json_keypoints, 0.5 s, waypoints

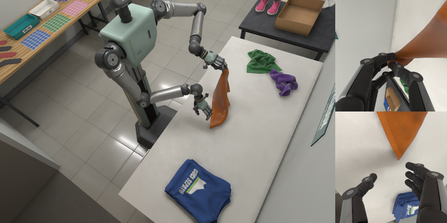R 553 -24 935, 26 -11 -96, 97 4 25, 66, tips 0 -43 145, 23 41 146, 0 41 147, -23 40 146. L 563 231 1167, 84 14 -52, -52 -5 -85, 1, tips 0 4 143, 23 1 142, 0 -15 149, -23 8 141. Base. Camera 941 -711 2266, -39 37 -84, 82 56 -14
{"right": {"points": [522.4, -11.1, 1050.2, 511.5, -25.3, 924.0, 594.6, -22.2, 945.8], "thumb": [0.0, -42.6, 145.1], "index": [23.0, 40.8, 146.4], "middle": [0.0, 41.1, 146.6], "ring": [-23.0, 40.5, 146.5]}, "left": {"points": [462.0, 214.1, 1229.5, 557.5, 231.0, 1158.2, 568.3, 231.9, 1175.8], "thumb": [0.0, 3.7, 143.0], "index": [23.0, 0.8, 142.5], "middle": [0.0, -14.6, 149.4], "ring": [-23.0, 8.2, 141.3]}, "base": [0.0, 0.0, 0.000]}

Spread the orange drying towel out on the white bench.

{"right": {"points": [522.1, -9.9, 1049.6, 511.5, -24.1, 923.5, 593.9, -21.0, 945.0], "thumb": [0.0, -42.1, 145.2], "index": [23.0, 40.8, 146.1], "middle": [0.0, 42.0, 146.3], "ring": [-23.0, 40.8, 146.5]}, "left": {"points": [433.5, 198.1, 1227.8, 529.7, 214.9, 1157.3, 540.0, 215.9, 1174.4], "thumb": [0.0, -15.5, 131.0], "index": [23.0, 2.8, 141.1], "middle": [0.0, 7.7, 140.4], "ring": [-23.0, 7.7, 140.8]}, "base": [26.3, 15.2, 0.000]}
